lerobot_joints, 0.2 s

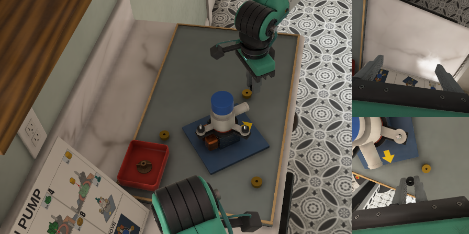R joints 93 67 -97 122 -91 86 26, 478 -321 102, 0 0 -100, 48 -88 -1, 16. L joints 91 41 -78 103 -86 102 -117, 573 183 211, 0 0 -100, 0 100 0, 110. Torso joints 692. Base. Camera 496 464 980, 15 -61 -78, -99 -11 -10
{"right_j1.pos": 93.5, "right_j2.pos": 66.9, "right_j3.pos": -96.7, "right_j4.pos": 121.6, "right_j5.pos": -90.5, "right_j6.pos": 86.1, "right_j7.pos": 26.3, "right_grip.pos": 14, "left_j1.pos": 91.4, "left_j2.pos": 40.7, "left_j3.pos": -78.0, "left_j4.pos": 102.8, "left_j5.pos": -86.2, "left_j6.pos": 102.3, "left_j7.pos": -117.3, "left_grip.pos": 100, "t1.pos": 692.5, "forward.pos": 0.0, "left.pos": 0.0, "turn_left.pos": 0.0}

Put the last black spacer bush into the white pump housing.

{"right_j1.pos": 97.4, "right_j2.pos": 61.2, "right_j3.pos": -95.4, "right_j4.pos": 115.9, "right_j5.pos": -86.1, "right_j6.pos": 89.3, "right_j7.pos": 31.1, "right_grip.pos": 0, "left_j1.pos": 91.0, "left_j2.pos": 40.5, "left_j3.pos": -77.0, "left_j4.pos": 102.7, "left_j5.pos": -86.3, "left_j6.pos": 103.1, "left_j7.pos": -117.3, "left_grip.pos": 100, "t1.pos": 688.9, "forward.pos": -0.1, "left.pos": 0.0, "turn_left.pos": 0.0}
